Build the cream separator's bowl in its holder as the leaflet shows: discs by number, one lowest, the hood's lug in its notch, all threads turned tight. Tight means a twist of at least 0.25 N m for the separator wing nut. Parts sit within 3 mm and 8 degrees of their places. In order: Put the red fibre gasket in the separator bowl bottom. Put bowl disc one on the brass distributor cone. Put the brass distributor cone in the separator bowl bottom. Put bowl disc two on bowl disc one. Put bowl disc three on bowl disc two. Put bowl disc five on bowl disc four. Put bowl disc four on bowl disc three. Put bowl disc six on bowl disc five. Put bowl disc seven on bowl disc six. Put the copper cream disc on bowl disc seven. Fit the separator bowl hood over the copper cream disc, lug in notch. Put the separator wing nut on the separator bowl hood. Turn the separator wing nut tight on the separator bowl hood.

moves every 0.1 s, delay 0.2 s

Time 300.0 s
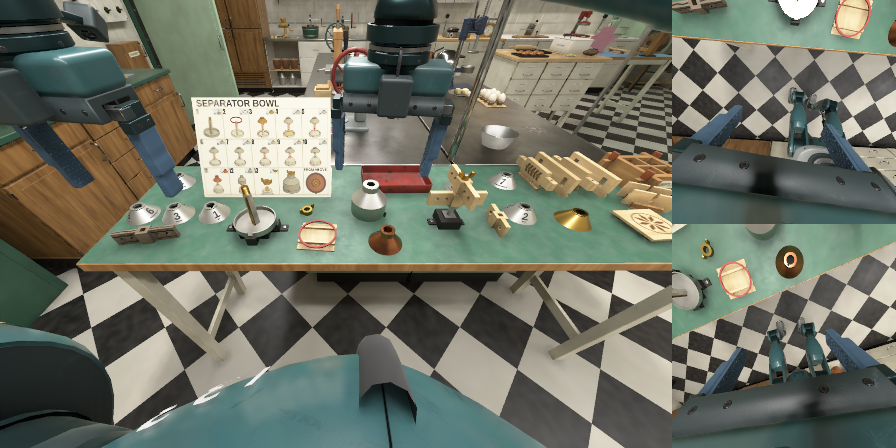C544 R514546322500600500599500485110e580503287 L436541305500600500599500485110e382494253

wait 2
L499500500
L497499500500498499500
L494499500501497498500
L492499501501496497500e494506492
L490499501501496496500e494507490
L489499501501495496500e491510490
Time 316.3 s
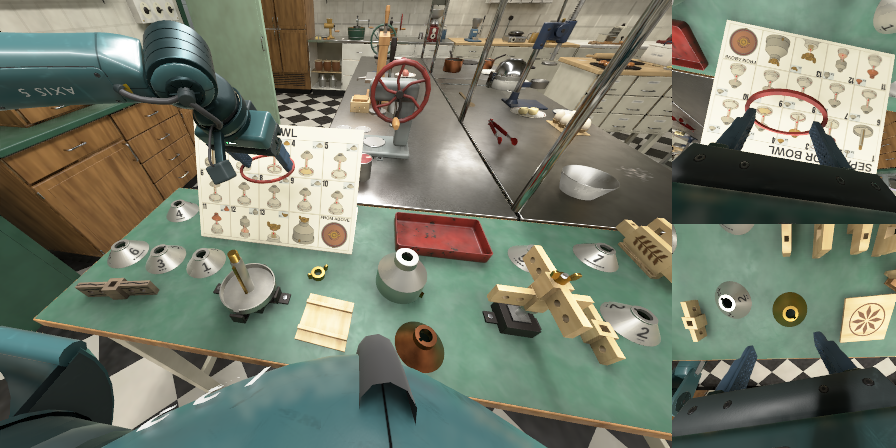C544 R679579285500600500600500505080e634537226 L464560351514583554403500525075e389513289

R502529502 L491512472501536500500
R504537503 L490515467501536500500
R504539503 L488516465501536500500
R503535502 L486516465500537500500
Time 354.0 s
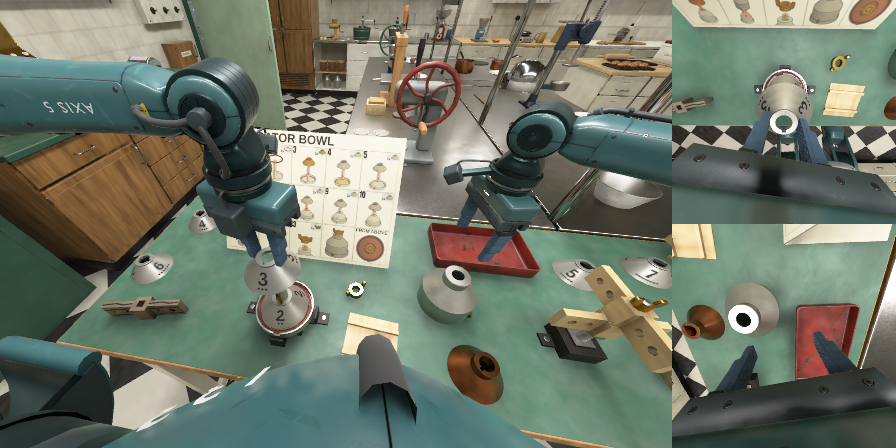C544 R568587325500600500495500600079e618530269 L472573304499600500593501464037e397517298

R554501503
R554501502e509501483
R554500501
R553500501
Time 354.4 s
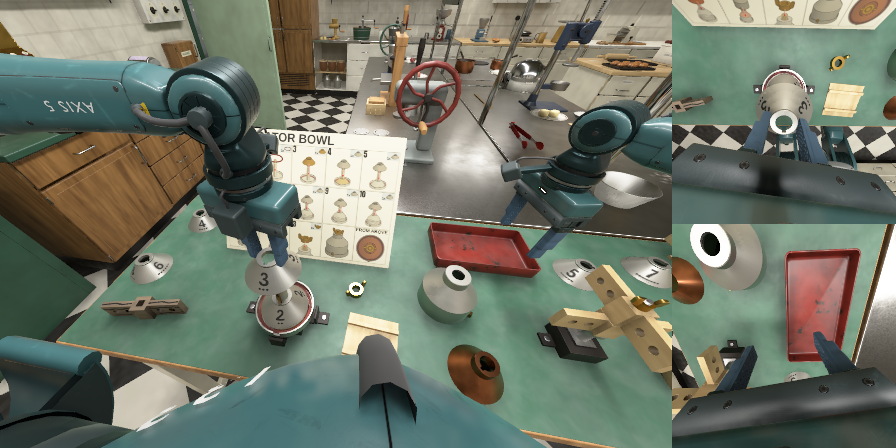C544 R592587328499600500495500600079e625533259 L472573304500600500593500464037e397517299

R553501501
R553504502
R553509501
R549518501e500505500
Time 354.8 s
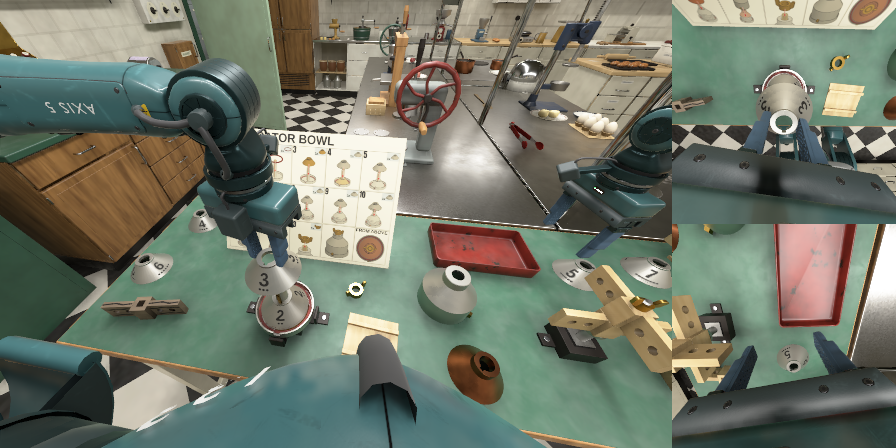C544 R616587328499600500495500600079e628534253 L472573304500600500593500464037e397517299

R542527501e499507505
R529533501e498510507
R518534501e498511506
R509530501e498510504
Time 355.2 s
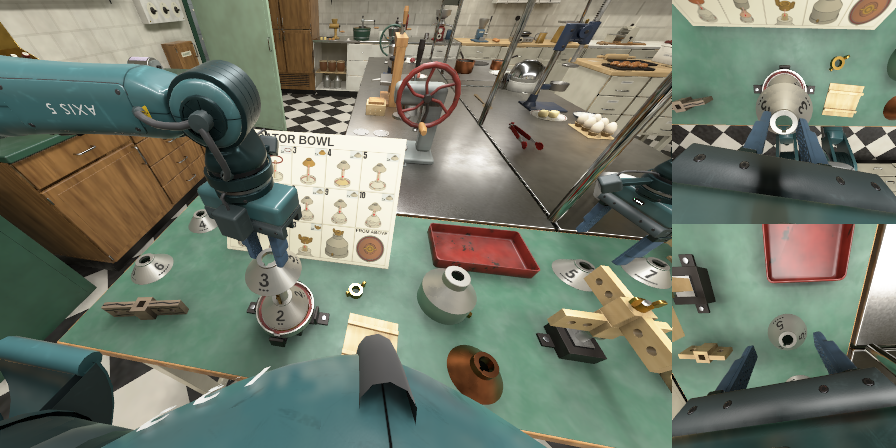C544 R637595329499600500495500600079e628537254 L472574304500600500593500464037e397517299

R503523500
R501515500
R500509500
R500504500
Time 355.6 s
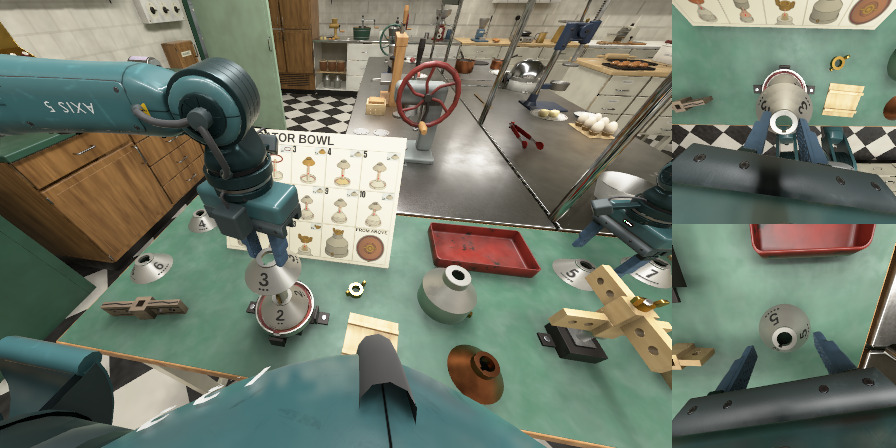C544 R643608329500600500495500600079e627541256 L472573304500600500593500464037e397517299

hold
hold
R500505500500500500460 L500507500
R499509501500500500460 L500514500e500502501
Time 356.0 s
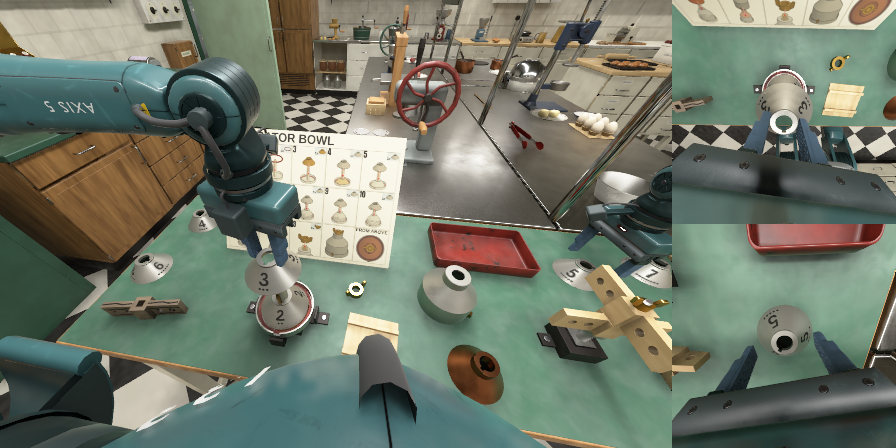C544 R643610329500600500495500600079e627542256 L472573304500600500593500464037e397517299

R499507501500500500460 L501520500
R500502500500500500460 L501522500
R500500500500500500460 L500522500
R500500500500500500460 L500519500
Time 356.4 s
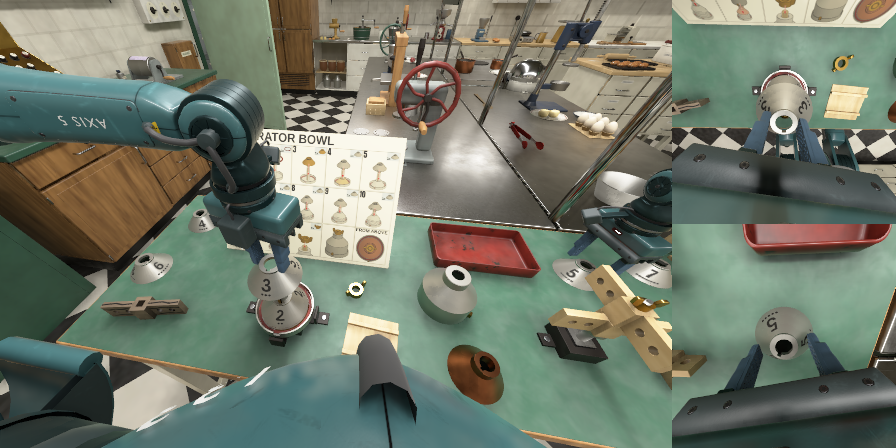C544 R642613329500600500495500600054e627543256 L472580304499600500593501464037e398520300

R500502500500500500490 L500518500
R500504500499500500490 L501518500
R500504500499500500490 L501520500
R500503500500500500490 L500522501
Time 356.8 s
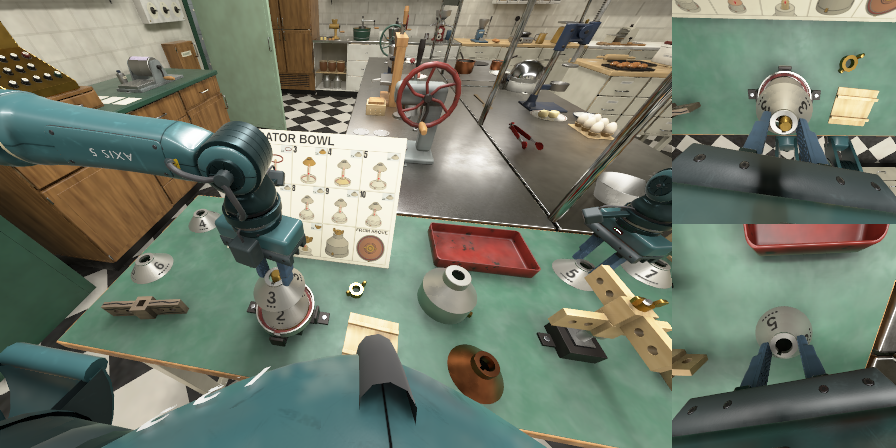C544 R643612329500600500495500600037e627543257 L472589304500600500593501464037e398524302

R500498500 L500522501
R500491500 L500519500e501507503
R500483500 L499513500500500499500e499503500
R500481500 L499507500
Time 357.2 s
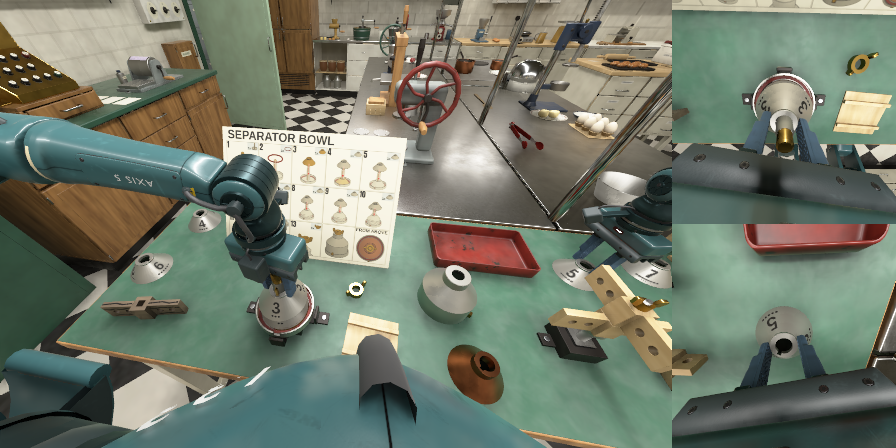C544 R642611329500600500495500600037e627542256 L472598304499600500593501464037e399528303

R500486500 L499503500
R500492501
R499497500
R499499500
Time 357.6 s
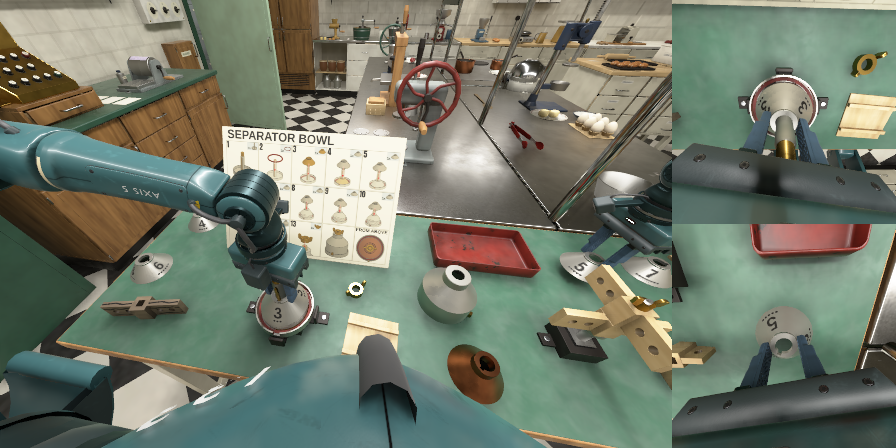C544 R643604329500600500495500600037e627540255 L472601304500600500593500464037e399529303

hold
hold
R500492500 L500500500500500501540
R499483500 L500500500500500501540
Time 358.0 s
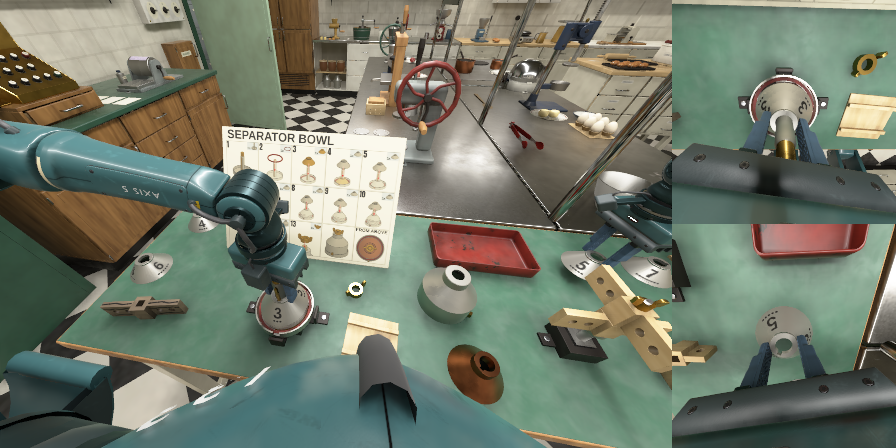C544 R642604329500600500495500600037e627540255 L472601304500600500593500464037e399529303

R497472500500501500500 L499499500500500500540
R493463500499503500500e499484499 L500497500500500499534
R484457500499506500500 L500491500
R474457500500508500500 L499484500500499500500
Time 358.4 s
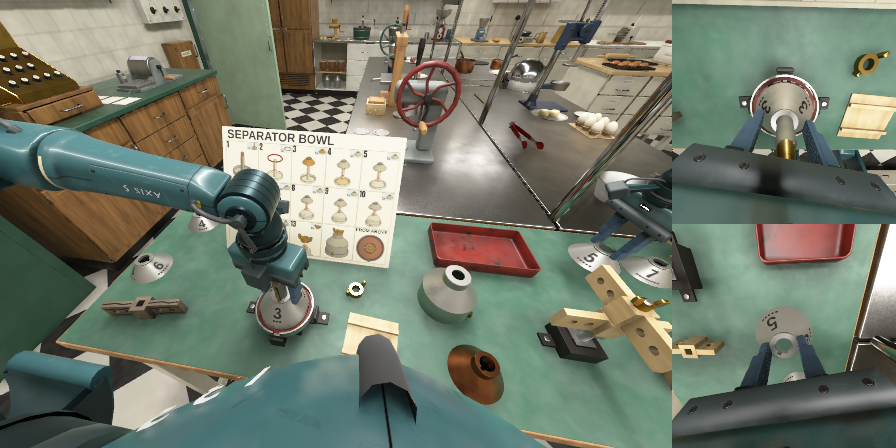C544 R641592329500600500498500600037e627535255 L472600304500600500593500464064e399528303

R464465500500510500500 L499472501
R455475500500512500500 L497462501500498501500
R449485500500513500500 L490456503500495500500e489481486
R447492499500513501500 L481456506500493500500e480482479
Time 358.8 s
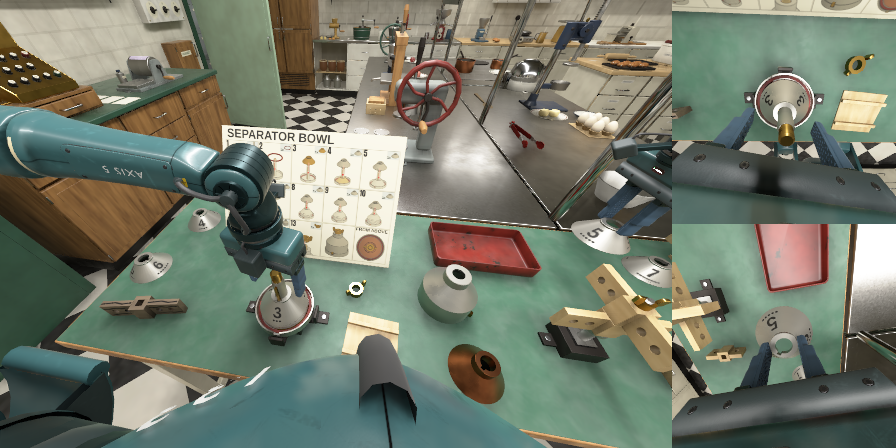C544 R628577329500600500510500599037e627531253 L472590304500600500594500465080e398525302

R446496497499513501500 L467470510500492500500
R446498496499513501500 L456486514500491500500
R447497493500512500500 L450499516500490500500
R447497491500512500500 L449505517500490501500
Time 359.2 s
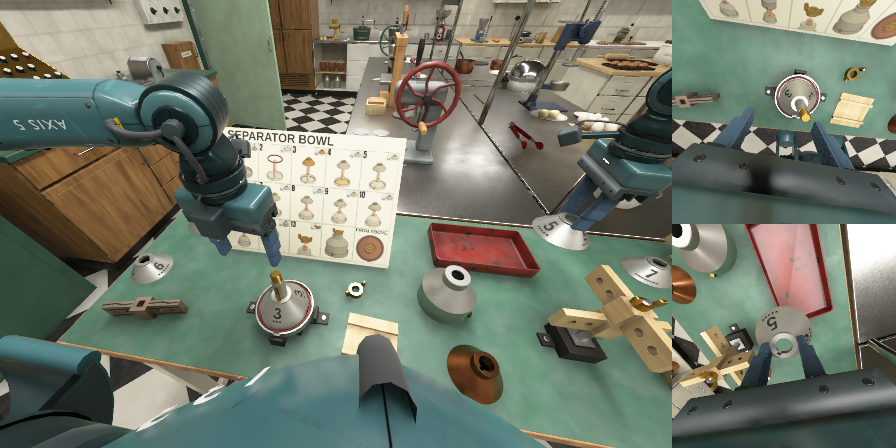C544 R605575328500600500530500595037e626529255 L461576308501600500597500476080e389520293

R448497489500513501500e493492511 L450507518500489501500
R448497488500513501500e491490513 L451507521500489501500
R448497486500513500500e489490515 L452508526500490501500
R449497484499513500500 L455508530500490501500
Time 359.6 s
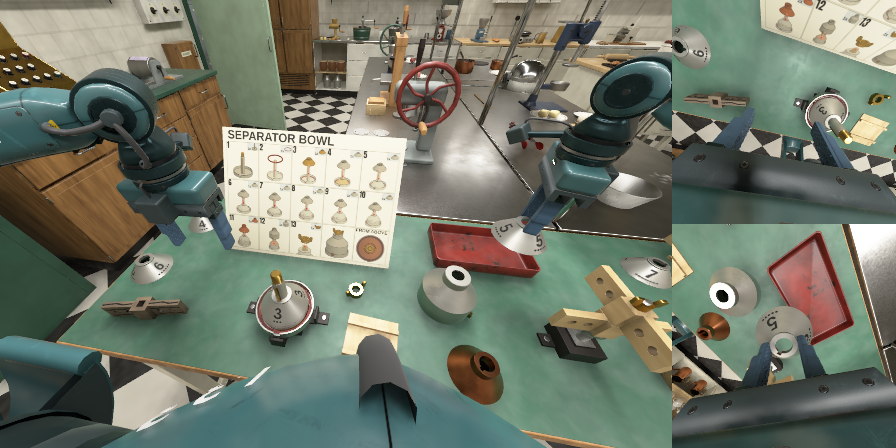C544 R582574323500600500547500588037e624527260 L439577315501600500600499492080e376529277

R450497484500513501500 L459508535500490501500
R450497484500513501500 L464508540501490501500
R451497483500513501500 L468508544501490500500e506495512
R452496483500513500500 L472508548501490500500
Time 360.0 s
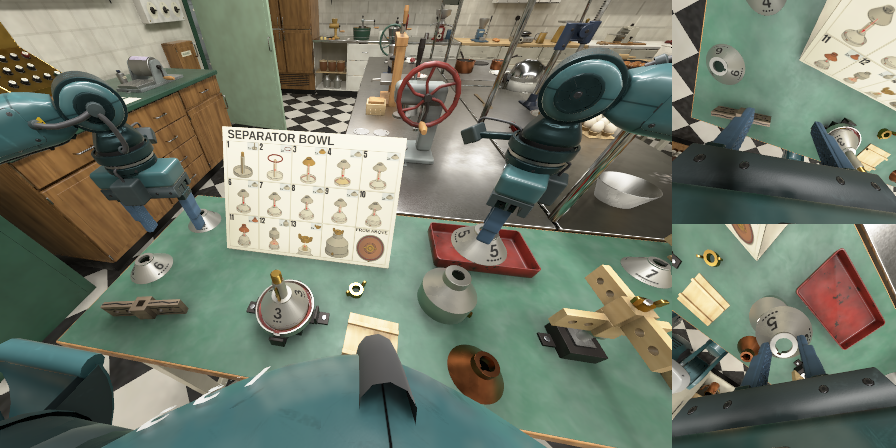C544 R556572315500600500565500576037e616522269 L417581330500600499600500509080e372534271

R457497483500513500500e477486519 L477507550501490501500
R464498486500513500500e479487515 L480508552500490501500
R472498489499511501500e483491512 L481508553500490501500
R479498491499508501500e487494509 L482512551501490501500
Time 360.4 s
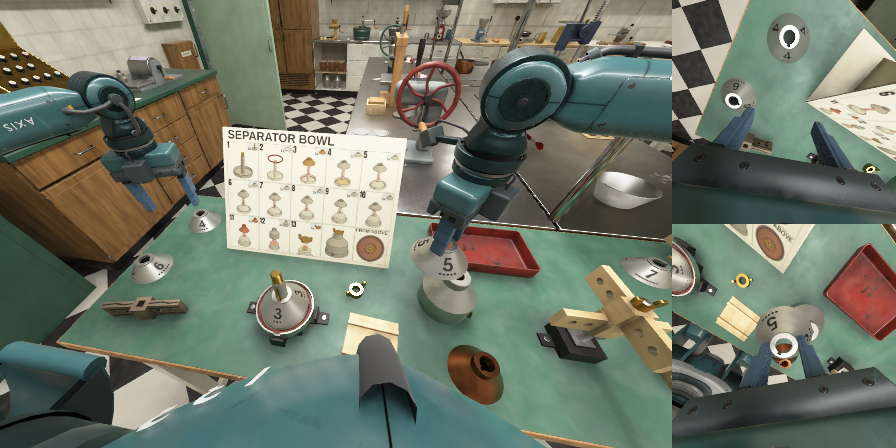C544 R539571308501600500577499563037e609518276 L407583348501600499598500522080e376532278

R486499494500505501500 L486524543501491501500
R492500497 L490536533501492501500
R496500499 L493540522501494501500
R499500500 L497539512501496501500
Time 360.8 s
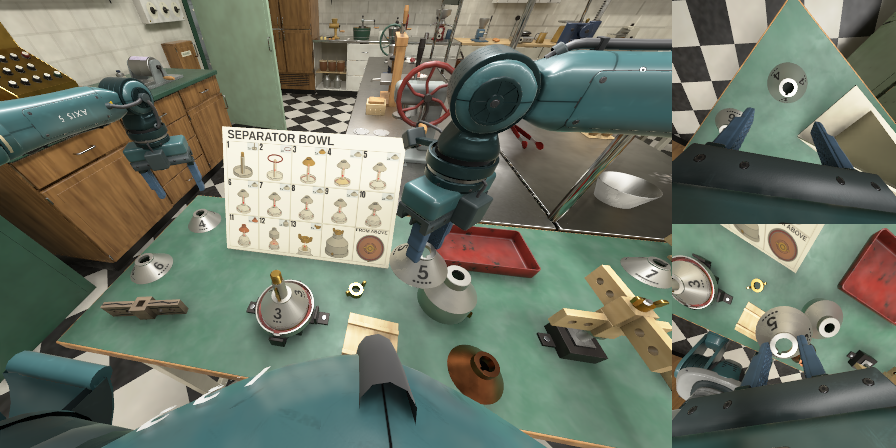C544 R531570305500600500584500555037e603514280 L400591368501600499593500536080e386531293

L499533506
L500525503501499500500
L501516501
L501509500
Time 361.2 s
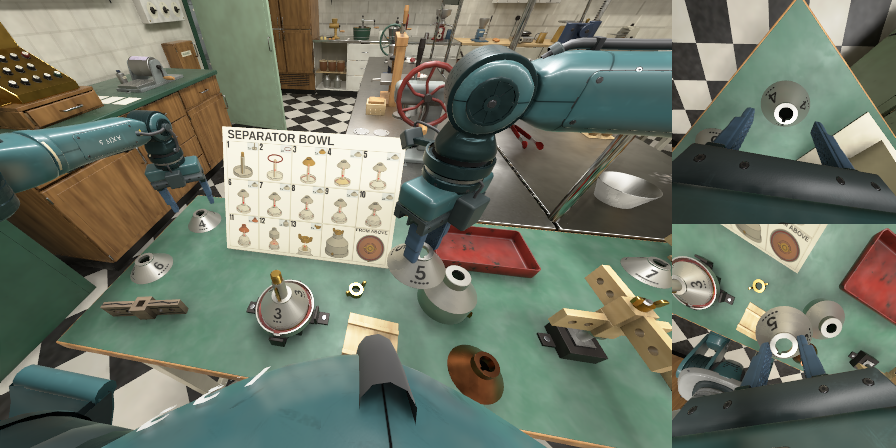C544 R530570305500600500584500555037e602514280 L398606372500600499591501541080e392538299

L500504501
hold
hold
hold
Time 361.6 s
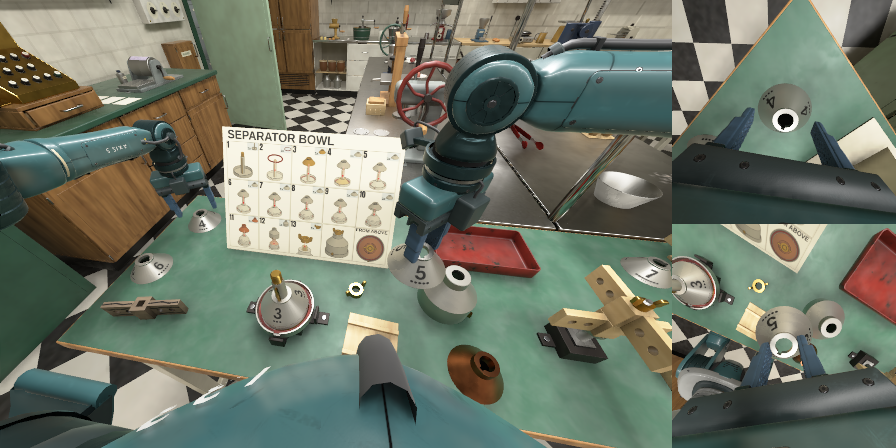C544 R530571305500600500584500555037e602514280 L398610373500600500591500541080e392540299

L502506499500500500460
L503511499500500500460
L502509499500500500460
L500503500500500500460
L500500500500500500460
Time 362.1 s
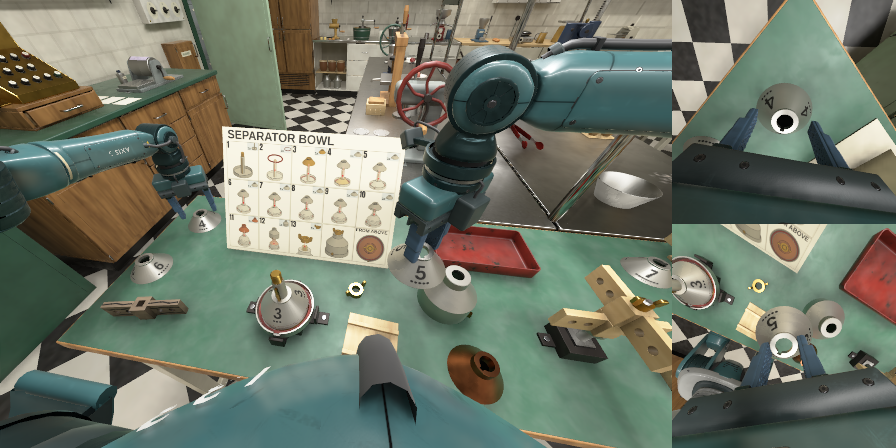C544 R530571305500600500584500555037e602514280 L399613372500600500591500541062e392541299

L500500500500500500460
L500502500500500500490
L499504500500500500490
L499504500500500500490
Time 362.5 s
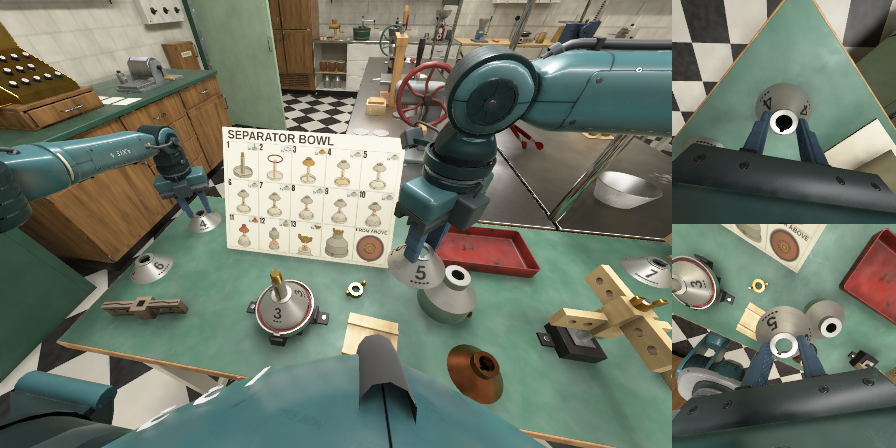C544 R530571305500600500584500555037e602514281 L399612373500600500591500541036e392541300

L499502500500500499490
L499496500
L499487500
L500472500500501500500
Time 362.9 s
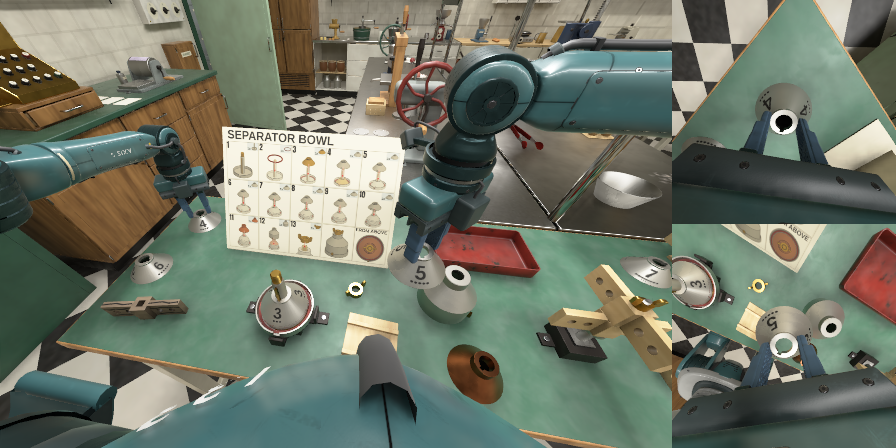C544 R530571305500600500584500555037e602514281 L399612373500600500591500541036e392541299

L501460499500502501500e497482496
L502452496500503500500e495477493
L504448492500504500500
L509451484500506500500
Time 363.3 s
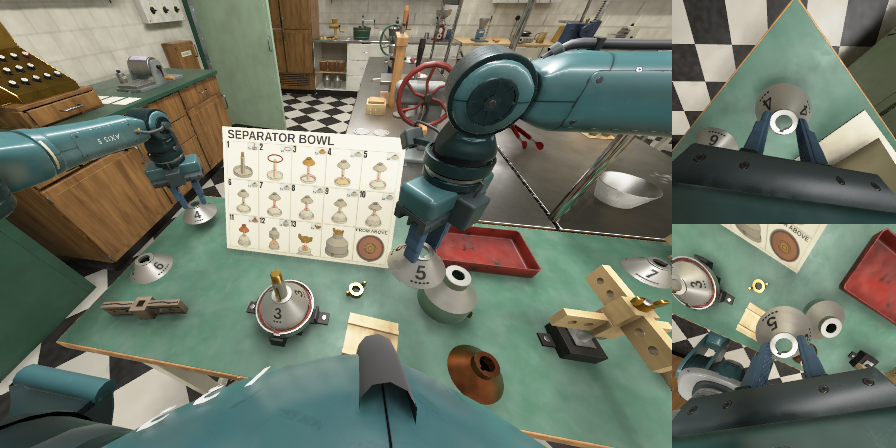C544 R530570305500600500584500555037e602514280 L399601372500600500592500539036e391536298

L514457475500507500500
L520469464499507500500
L524482457499506500500
L527491454499506500500
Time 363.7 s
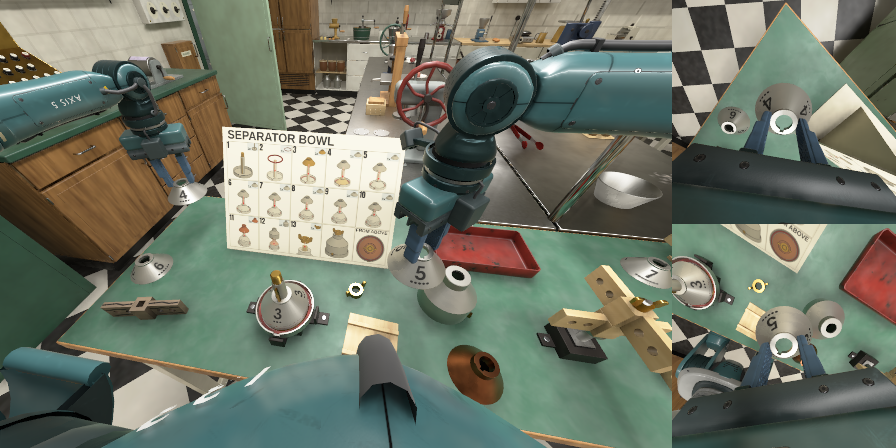C544 R530571305500600500584501555037e602515280 L404579364500600501595500531036e384528289

L528495452499507500500
L529497452499507499500
L530497453499507499500
L531498454499507500500e493500487
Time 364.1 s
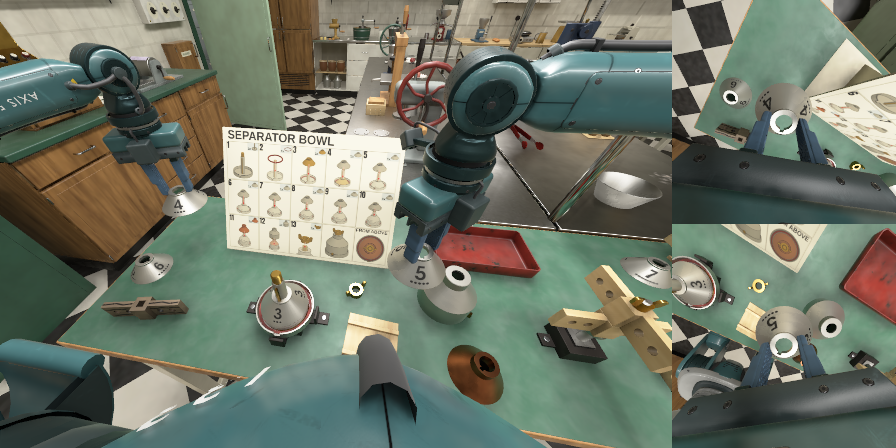C544 R530571305500600500584501555037e602515280 L416575344499600501598501521036e376529278

L532498456499506500500e496496491
L535499457499506499500e499498497
L537500458499507499500e502495502
L539501460498507500500e507493511
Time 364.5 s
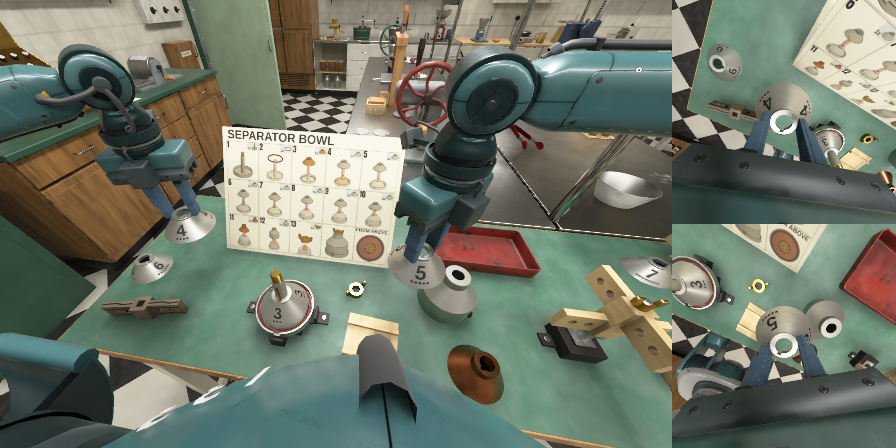C544 R530571305500600500584500555037e602514280 L428573327499600501599501512036e374529275

L542500464499507500500e513487518
L546501471499507499500
L548501477499506499500
L546501485499505499500
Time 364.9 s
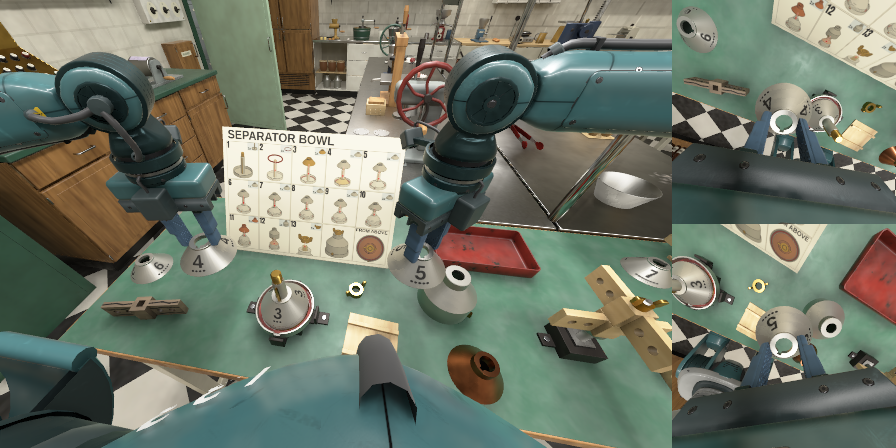C544 R530571305500600500584500555037e602514280 L445573310499600501600501502036e377526279

L541500492499504499500
L533500497
L525500500499501499500e523490516
L516500501
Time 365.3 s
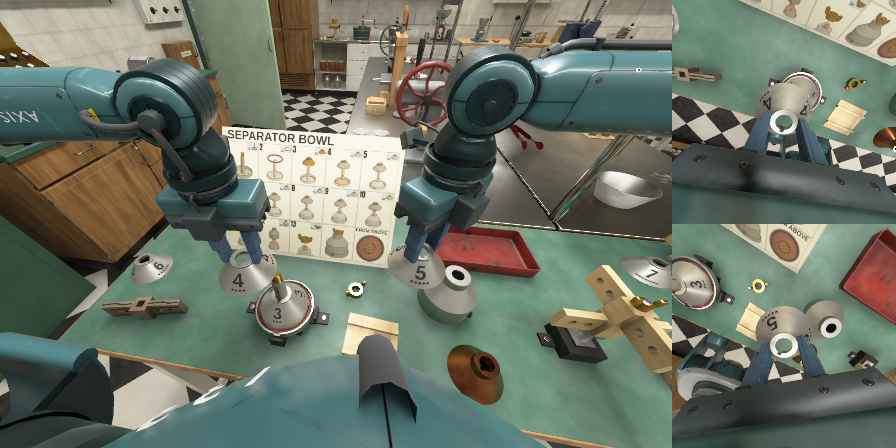C544 R530571305500600500584500555037e602514280 L464573303499600500600501494036e390518292

L509500501
hold
L502500500
L501500500
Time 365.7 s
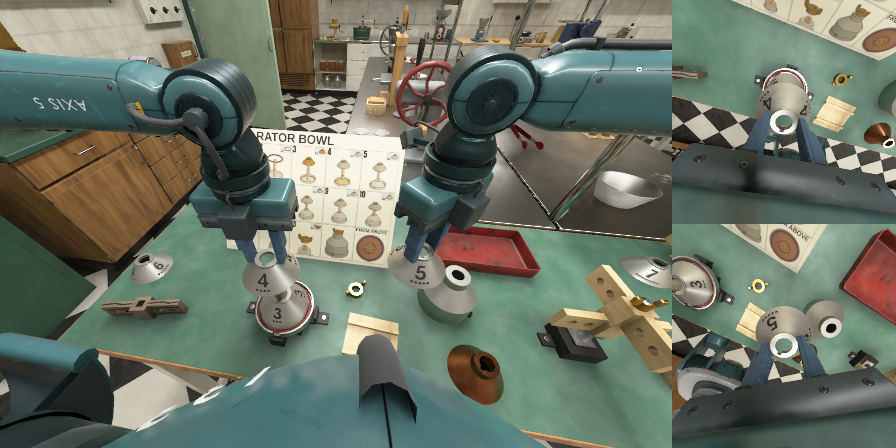C544 R530570305500600500584500555037e602514280 L472573304500600500600500493036e397515297

hold
hold
L499506501500504500500
L499513501500506500500
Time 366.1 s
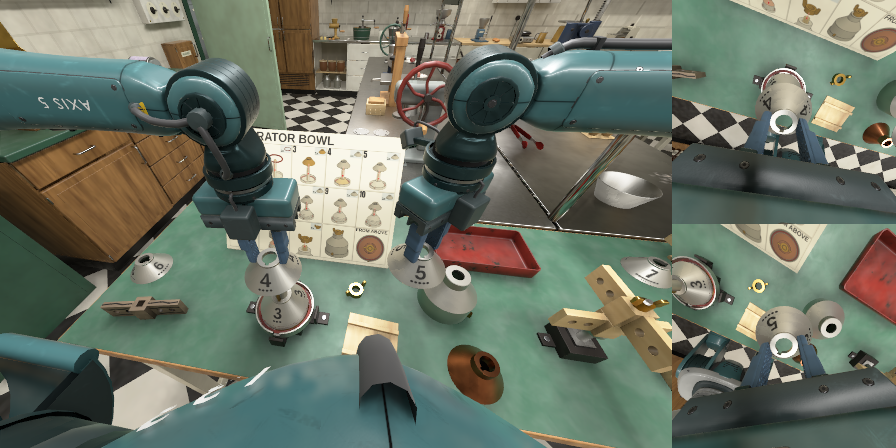C544 R530570305500600500584500555037e602514280 L472573304500600500600500493036e397515298

L500519500500504500500
L500523500
L500522500
L500518500
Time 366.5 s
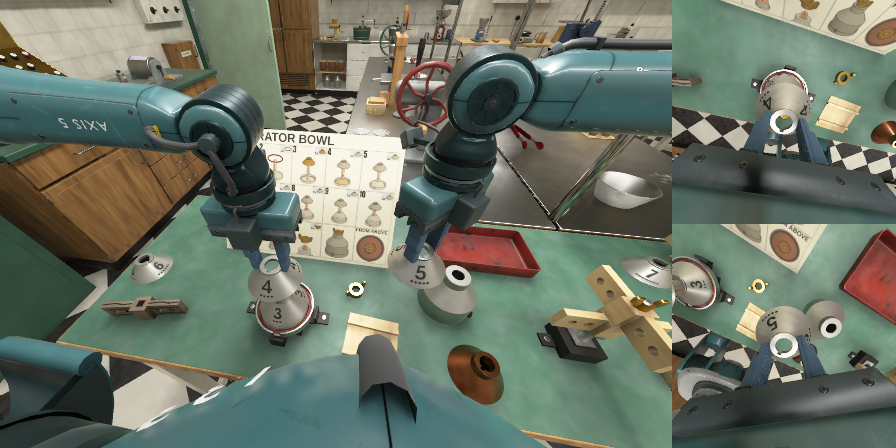C544 R530570305500600500584500555037e602514280 L472581304500600500599500487036e397519299

L500517500
L500517500e503505503
L500518500e503504503
L500520500
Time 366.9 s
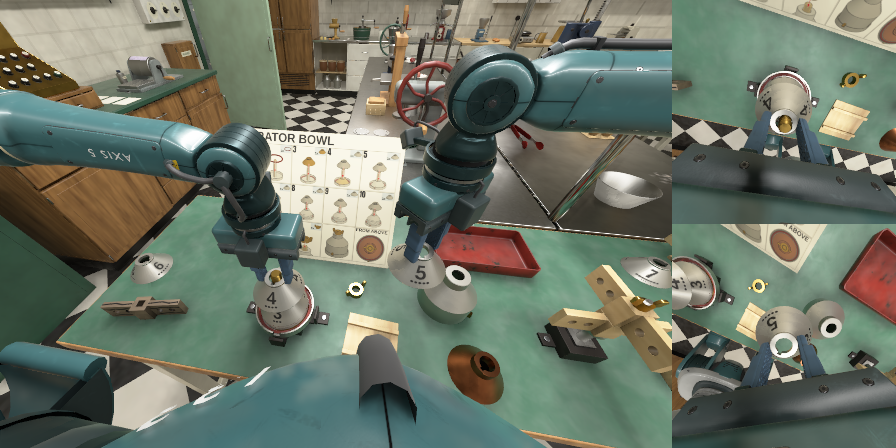C544 R530570305500600500584500555037e602514280 L472588304500600500599500487036e398522301

L499520500
L499518500
L500513500
L500507500
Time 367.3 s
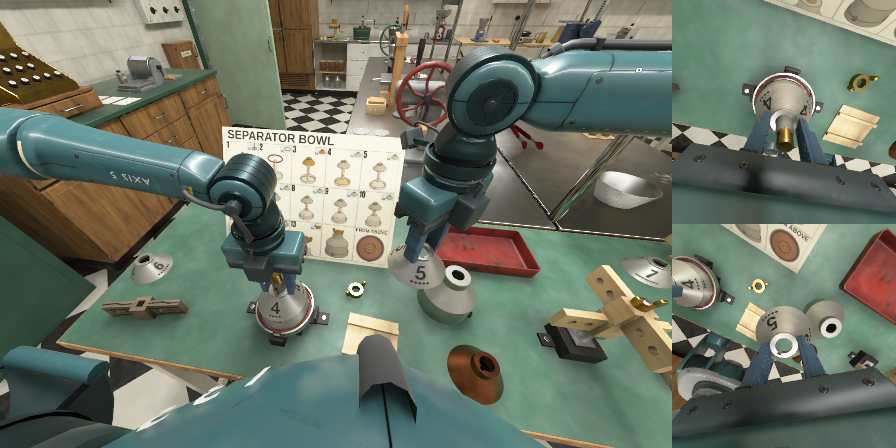C544 R530571305500600500584500555037e602514280 L472597304500600500599500487036e399525302

hold
L499501500
hold
hold
L499500500500500500540
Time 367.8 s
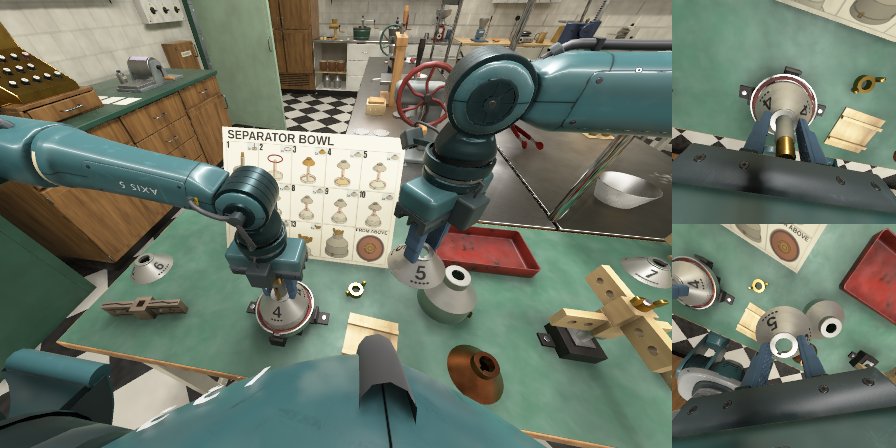C544 R530571305500600500584500555037e602514280 L472600304500600500599500487036e399527303

R500500500500500499500 L499499500500500500540
L500498500500500500540
L501497500
L500492501
R499499500 L498484503500499500500
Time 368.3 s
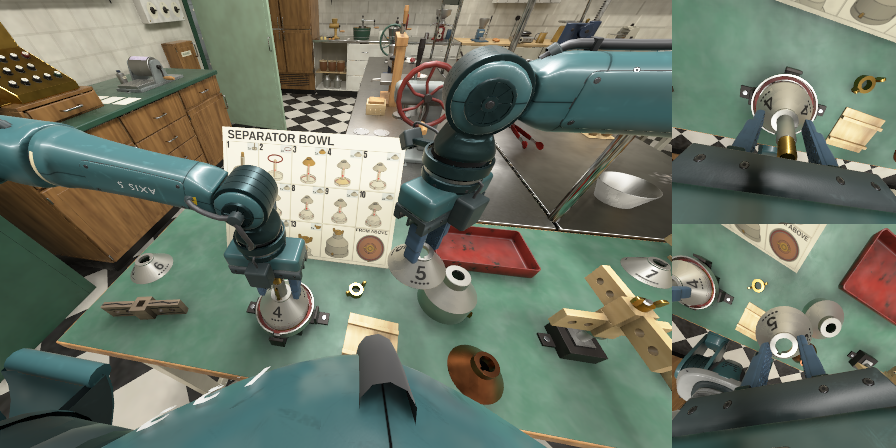C544 R530571305501600500584500555037e602514281 L472599304500600500599500487057e399527303

R493499500 L494475508500495500500
R486500500 L487470515500491501500
R475501499 L477476527500484500500e481493482
R465501499 L469486536500477500500e478499480
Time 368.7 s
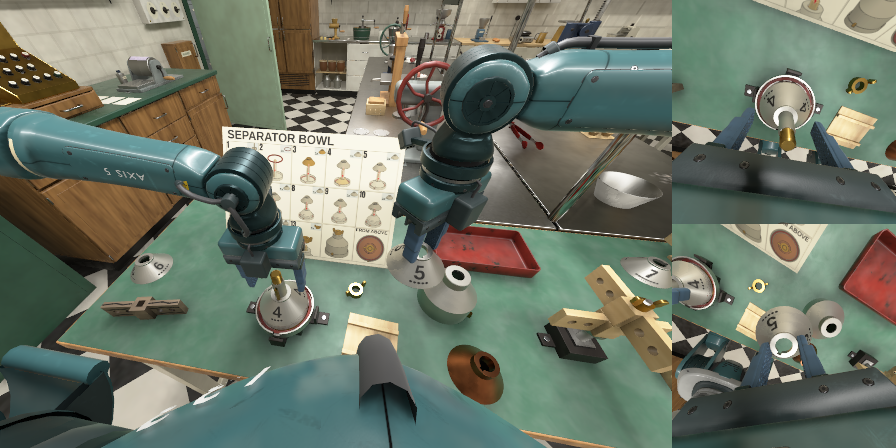C544 R529570305501600500584500555037e601514281 L471593306500600500600500490079e397524301

R456501499 L462495537500471500500e478505480
R451501499 L458499535500467500500
R449501498501501501500 L455500530500464500500
R449501498e454495512 L452500525500464500500
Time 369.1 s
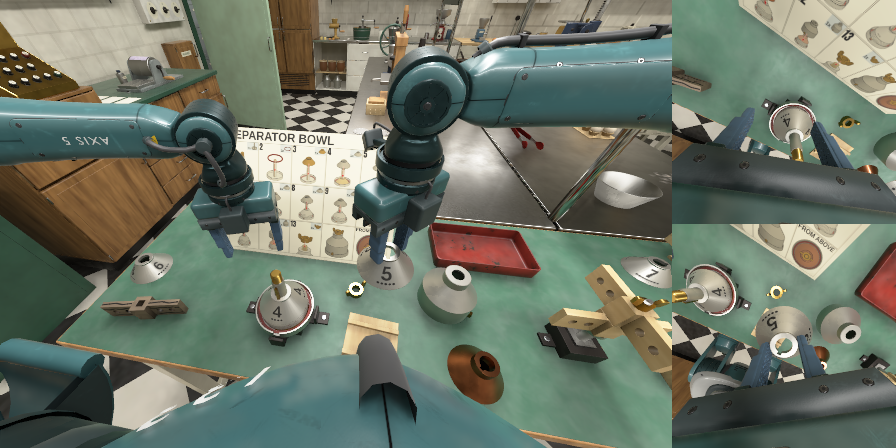C544 R515571304501600499584500555037e588512288 L458585319500600500597500523079e388524292

R450501499e452496509 L450500521500464501500
R453501499e454499507 L448500518500464501500
R459501499e460501504 L448500515500464500500
R465501499 L448500511500464500500
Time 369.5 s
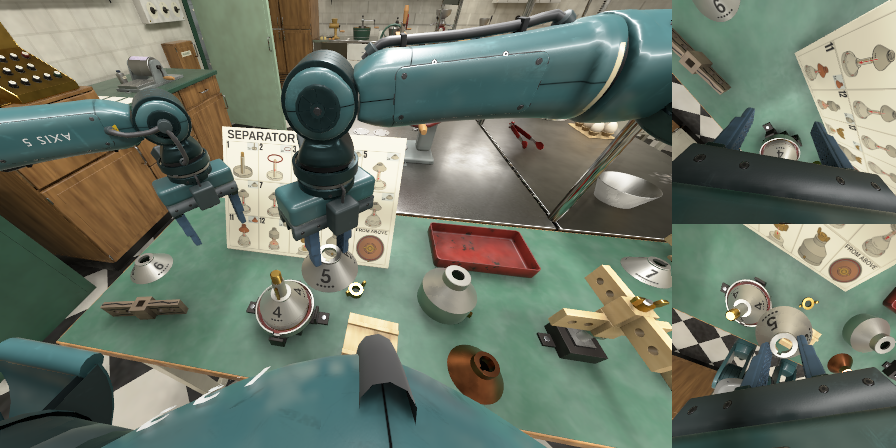C544 R490572303500600500584500554037e562510295 L434585331500600500565500576079e377529280

R472500499 L447501507500465501500
R479500499 L446501503500465501500
R487500500 L446503498500465500500
R493500500 L448507494500465500500
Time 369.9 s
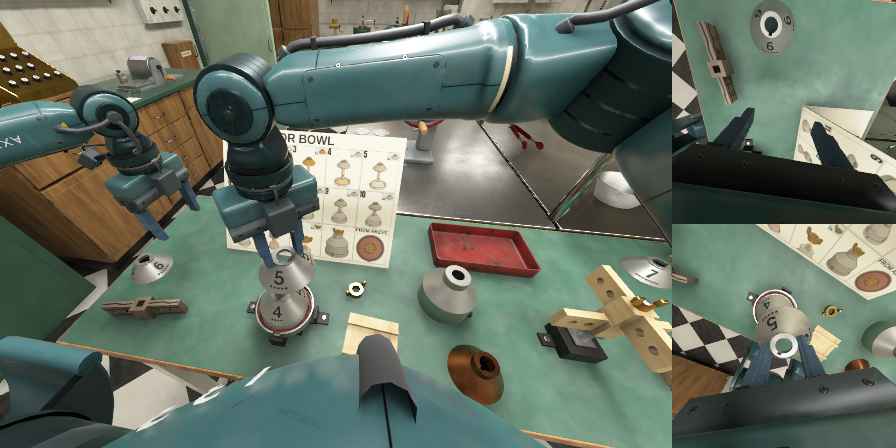C544 R476572303500600500584500554037e552511295 L413585335500600500522500597079e372533272

R497500500 L455519493500468500500
L463530494500473501500
L475536496500480501500
L487537498500487500500
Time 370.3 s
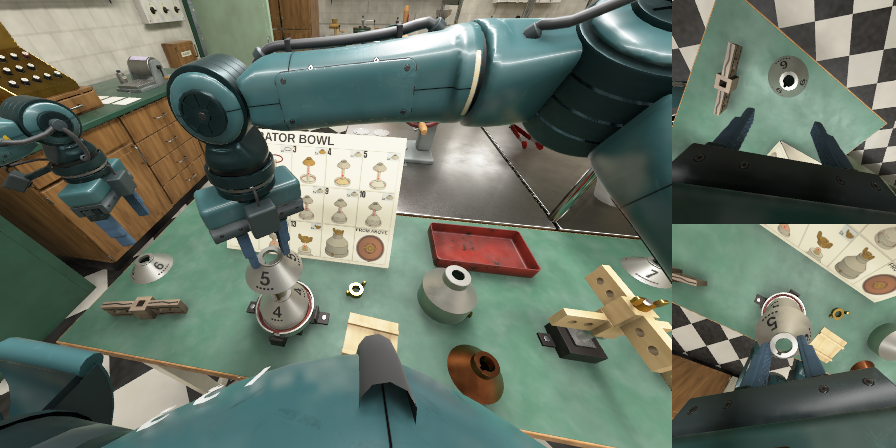C544 R472572302500600500584500554037e548512295 L391590333501600500471500596079e368539261

R500500500 L494531499500493500500
L498524500
L500515500
L500508500
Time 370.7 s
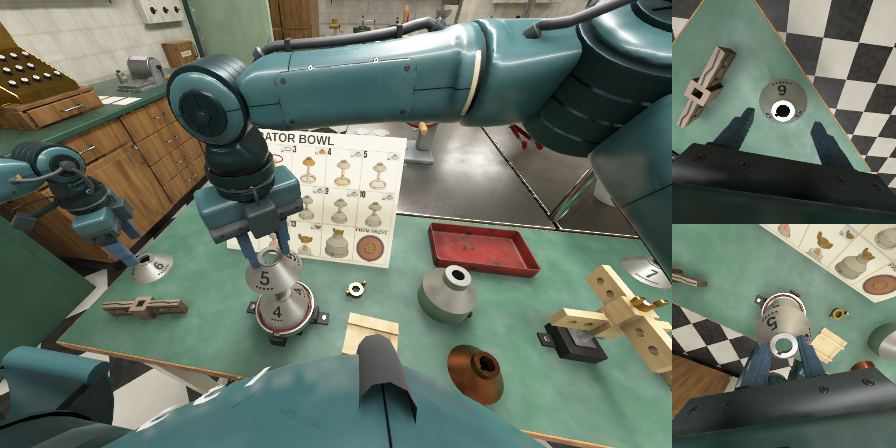C544 R472572302500600500584500554037e548512295 L383605331500600500450500587079e367541258

L500504500
hold
hold
hold
